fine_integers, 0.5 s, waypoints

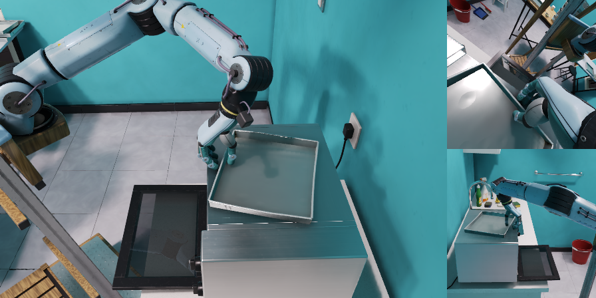R 419 -611 280, 17 -17 -97, -69 68 -24, 22, tips 15 28 124, 21 66 126, 4 65 125, -13 64 122, -28 67 109. Camera -73 -1088 893, 55 53 -64, 69 -73 -1
41856,-61142,27978,-11737,27946,-3411,2241,1482,2828,12449,2100,6589,12586,415,6550,12521,-1263,6418,12204,-2792,6733,10926

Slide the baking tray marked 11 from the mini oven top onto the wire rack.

41851,-61193,28112,-11842,27884,-3414,464,1494,3719,12450,2100,5437,12546,417,5605,12525,-1265,5300,12110,-2751,5790,10927
